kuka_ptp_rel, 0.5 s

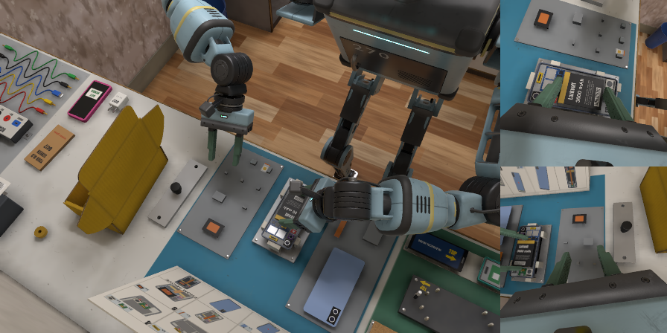R joints 143 62 -120 132 -124 57 68, 515 -242 961, 63 15 -76, 22 -97 0, 50. L joints 87 15 -57 89 -103 77 -29, 531 -52 900, 0 -62 -78, -100 -1 0, 77. Torso joints 392. Base. Camera 882 154 1836, -37 -33 -87, -50 86 -11

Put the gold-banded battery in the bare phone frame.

L: PTP_REL {A1 -0.32, A2 0.14, A3 -0.12, A4 0.12, A5 -0.15, A6 -0.24, A7 -0.12}
L: GRIP(74.6)
